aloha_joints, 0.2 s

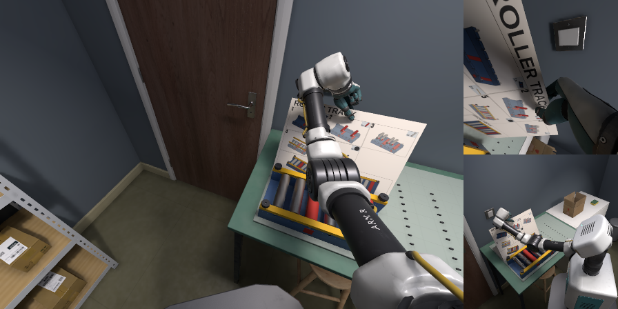R joints 58 20 56 -31 -92 -5, 549 -542 265, -45 -47 -76, 82 -55 -15, 0, tips 13 41 123, 22 52 125, 5 55 125, -10 43 55, -22 42 51. Torso joints 448. Base. Camera 73 -22 653, 69 -14 -71, -20 -98 0
[1.018, 0.341, 0.970, -0.535, -1.610, -0.093, 0.00, 0.013, 0.041, 0.123, 0.022, 0.052, 0.125, 0.005, 0.055, 0.125, -0.010, 0.043, 0.055, -0.022, 0.042, 0.051, 0.448, 0.000, 0.000, 0.000]

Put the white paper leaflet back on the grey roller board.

[1.035, 0.341, 0.910, -0.545, -1.557, -0.065, 0.00, 0.015, 0.061, 0.113, 0.021, 0.042, 0.120, 0.005, 0.045, 0.120, -0.010, 0.044, 0.055, -0.022, 0.042, 0.051, 0.448, 0.000, 0.000, 0.000]
